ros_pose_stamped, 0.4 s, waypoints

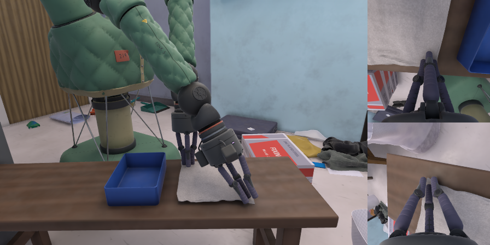R 745 -209 350, 57 -2 -82, -25 -96 -14, 13. L 541 -151 346, 13 -17 -98, -38 -92 11, 14. Camera 897 -624 674, -58 75 -33, 80 60 -5
right_pose: {position: {x: 0.7454, y: -0.2094, z: 0.3503}, orientation: {x: -0.945, y: 0.141, z: -0.294, w: 0.033}}
right_gripper: {position: 0.0131}
left_pose: {position: {x: 0.5413, y: -0.1506, z: 0.3460}, orientation: {x: 0.976, y: -0.190, z: 0.080, w: 0.070}}
left_gripper: {position: 0.0143}

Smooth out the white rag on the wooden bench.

right_pose: {position: {x: 0.7425, y: -0.2096, z: 0.3582}, orientation: {x: -0.947, y: 0.143, z: -0.286, w: 0.032}}
right_gripper: {position: 0.0135}
left_pose: {position: {x: 0.5400, y: -0.1495, z: 0.3561}, orientation: {x: 0.977, y: -0.190, z: 0.075, w: 0.069}}
